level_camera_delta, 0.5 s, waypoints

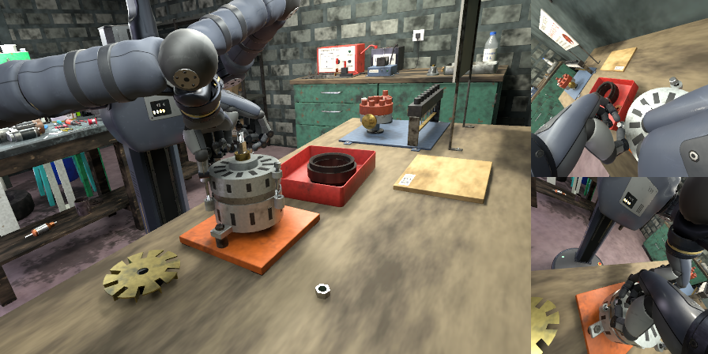R -123 205 545, 0 100 0, -11 0 99, 6, tips 17 32 107, 18 62 108, 6 43 74, -10 40 65, -21 39 60. L -53 204 649, 0 100 0, -94 0 -35, 5, tips 18 -32 106, 18 -61 108, 7 -44 74, -10 -40 66, -21 -40 59. Camera 345, -3 37 93, 100 9 0

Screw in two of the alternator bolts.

R500500500499500500494t500505500i500492500m500500500r500500499l500500500 L500500500500500500495t500495500i501507500m500500500r500500500l500500500
